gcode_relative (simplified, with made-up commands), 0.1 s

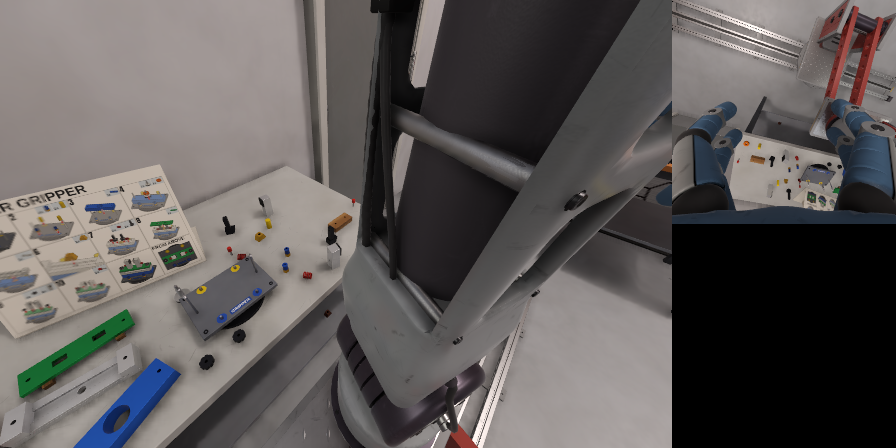R 138 -339 424, -1 0 -100, -33 95 0, 106, tips 18 -61 147, 18 61 147, -18 61 147, -18 -61 147. Base. Camera 258 129 564, 51 -54 -66, -73 -69 0

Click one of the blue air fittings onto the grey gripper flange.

G91 G1 X19.6 Y7.9 Z-10.7 A0.0 B0.1 C6.0 S92.4
M100 (thumb) 0.0 1.5 0.0
M100 (index) 0.0 -3.2 0.0
M100 (middle) 0.0 -3.2 0.0
M100 (ring) 0.0 3.2 0.0
